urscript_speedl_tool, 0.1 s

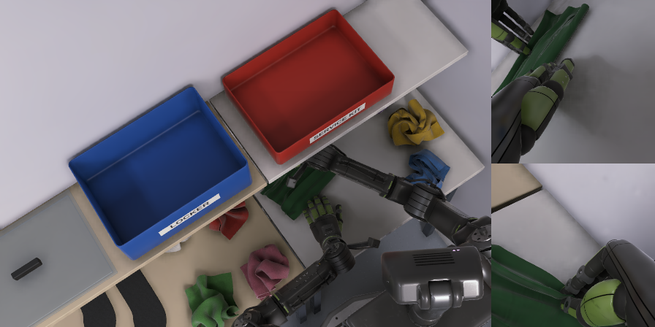R -50 1916 761, -1 100 0, -72 0 70, 0, tips 14 39 125, 20 51 126, 4 50 125, -13 47 122, -28 49 109. L 55 1951 555, -3 100 9, 25 9 -96, 30, tips 56 -104 74, 27 -144 96, 4 -153 101, -18 -145 97, -39 -121 88. Base. Camera 1932, -9 92 37, 100 10 0

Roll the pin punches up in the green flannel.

speedl(in_tool([0.000, 0.000, 0.000, 0.00, 0.00, 0.00]), a=5) # right
rq_move(254) # right
set_thumb([0.000, 0.000, 0.000]) # right
set_index([0.000, 0.000, 0.000]) # right
set_middle([0.000, 0.000, 0.000]) # right
set_ring([0.000, 0.000, 0.000]) # right
set_little([0.000, 0.000, 0.000]) # right
speedl(in_tool([0.000, 0.000, 0.000, 0.00, 0.00, 0.00]), a=5) # left
rq_move(177) # left
set_thumb([0.000, 0.000, 0.000]) # left
set_index([0.000, 0.000, 0.000]) # left
set_middle([0.000, 0.000, 0.000]) # left
set_ring([0.000, 0.000, 0.000]) # left
set_little([0.000, 0.000, 0.000]) # left
set_base([0.000, 0.000, 0.00])
